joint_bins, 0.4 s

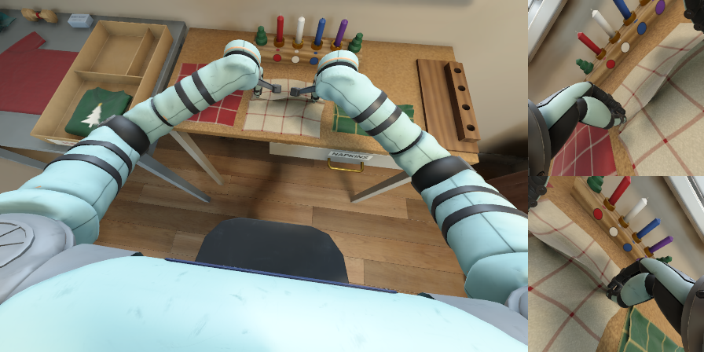R joints 56 28 -41 97 52 -107 92, 583 -82 789, 0 0 -100, 100 -6 0, 0, tips 13 36 102, 18 47 104, 3 48 104. L joints 59 33 -45 96 55 -101 89, 589 93 789, 0 0 -100, -100 0 0, 0, tips 13 -34 104, 18 -45 105, 3 -45 105. Torso joints 173. Base. Head 7 59. Camera 167 9 1259, 31 6 -95, 12 -99 -3

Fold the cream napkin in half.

129 128 130 129 131 124 129 1 128 128 128 128 128 128 128 128 128 128 128 128 129 129 126 129 67 128 141 128 128 116 128 128 118 128 128 128 128 128 128 128
